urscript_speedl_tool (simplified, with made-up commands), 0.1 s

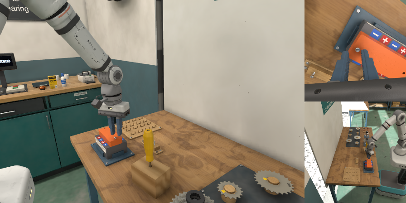R -152 335 664, 0 100 1, -94 0 34, 20. Camera 446, -1 31 95, 100 3 0

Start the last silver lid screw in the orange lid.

speedl(in_tool([-0.049, -0.097, -0.017, -0.01, -0.01, -1.50]), a=5)
rq_move(209)
